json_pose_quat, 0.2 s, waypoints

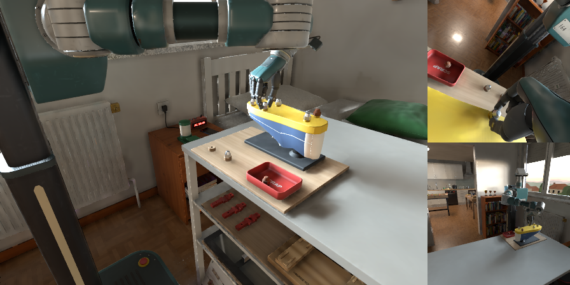R 506 -199 161, 0 0 -100, -98 18 0, 5, tips 15 32 124, 16 61 125, 6 44 73, -10 40 65, -21 39 58. Base. Camera -50 -673 397, 54 71 -45, 79 -61 -4
{"arm": {"position": [0.506, -0.199, 0.161], "rotation": [0.001, 0.639, -0.769, 0.001], "gripper": 0.005, "thumb": [0.015, 0.032, 0.124], "index": [0.016, 0.061, 0.125], "middle": [0.006, 0.044, 0.073], "ring": [-0.010, 0.040, 0.065], "little": [-0.021, 0.039, 0.058]}, "base": [0.000, 0.000, 0.000]}

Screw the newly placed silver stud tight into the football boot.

{"arm": {"position": [0.507, -0.200, 0.161], "rotation": [0.001, 0.619, -0.785, 0.000], "gripper": 0.000, "thumb": [0.017, 0.047, 0.119], "index": [0.018, 0.046, 0.119], "middle": [0.006, 0.044, 0.070], "ring": [-0.010, 0.040, 0.062], "little": [-0.020, 0.040, 0.055]}}
